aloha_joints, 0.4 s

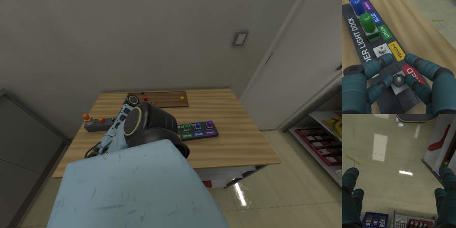R joints 128 50 -117 116 -67 83 149, 411 -182 274, 0 0 -100, 0 100 0, 112, tips 19 -66 131, 19 66 131, -19 66 131, -19 -66 131. L joints -46 3 76 110 98 -102 -2, 133 453 88, 63 -48 -62, -61 -80 0, 14, tips 19 15 131, 19 -15 131, -19 -16 131, -19 16 131. Torso joints 718. Base. Head 74 47. Camera 73 77 618, 18 65 -73, 96 -27 0
[-0.809, 0.045, 1.321, 1.924, 1.704, -1.784, -0.041, 0.12, 0.019, 0.015, 0.131, 0.019, -0.015, 0.131, -0.019, -0.016, 0.131, -0.019, 0.016, 0.131, 2.241, 0.866, -2.043, 2.023, -1.166, 1.454, 2.601, 1.00, 0.019, -0.066, 0.131, 0.019, 0.066, 0.131, -0.019, 0.066, 0.131, -0.019, -0.066, 0.131, 0.718, 0.000, 0.000, 0.000, 1.295, 0.825]

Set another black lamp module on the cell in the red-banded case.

[-0.810, 0.045, 1.320, 1.925, 1.703, -1.783, -0.041, 0.27, 0.019, 0.024, 0.131, 0.019, -0.024, 0.131, -0.019, -0.017, 0.129, -0.019, 0.017, 0.128, 2.241, 0.866, -2.043, 2.023, -1.166, 1.454, 2.601, 1.00, 0.019, -0.066, 0.131, 0.019, 0.066, 0.131, -0.019, 0.066, 0.131, -0.019, -0.066, 0.131, 0.718, 0.000, 0.000, 0.000, 1.292, 0.824]
